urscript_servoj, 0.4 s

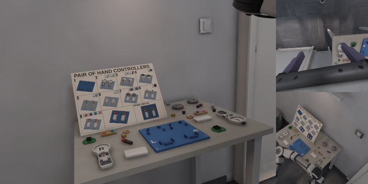R joints -24 111 70 110 63 100 87, 573 -249 320, 0 0 -100, 0 100 0, 110. Torso joints 593. Base. Camera 247 602 361, 87 -43 -23, -46 -88 -9
servoj([-0.4129, 1.9330, 1.2216, 1.9204, 1.1044, 1.7511, 1.5266])
rq_move(0)
set_torso([0.593])
set_base([0.000, 0.000, 0.0000])

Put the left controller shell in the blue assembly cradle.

servoj([-0.4114, 1.9330, 1.2225, 1.9193, 1.1043, 1.7510, 1.5264])
set_base([0.098, 0.054, -0.0774])
